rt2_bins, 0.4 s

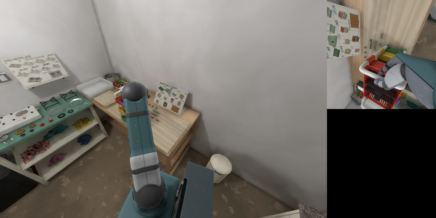R 446 -590 354, 64 -76 -6, -14 -4 -99, 2, tips 15 34 124, 16 60 126, 7 44 68. Base. Head -69 41. Camera -30 94 957, 27 -71 -66, -94 -35 0

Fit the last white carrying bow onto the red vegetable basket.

0 128 127 127 128 128 128 254 128 128 128 128 129 128 128 128 128 128 128 128 128 128
